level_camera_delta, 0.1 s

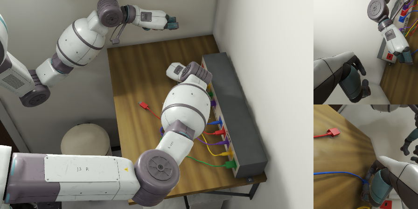R 101 1197 976, 32 88 34, -70 -2 72, 4, tips 24 40 132, 27 74 134, 9 54 92. L 34 1026 1110, 47 72 51, -88 36 30, 5, tips 24 -40 133, 27 -77 135, 9 -54 93. Base. Camera 1205, -1 81 59, 100 1 0

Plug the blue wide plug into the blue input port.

R504482500498514500496t501508497i501493497m500500496 L500500500t500501500i500500500m500500500 B500500500
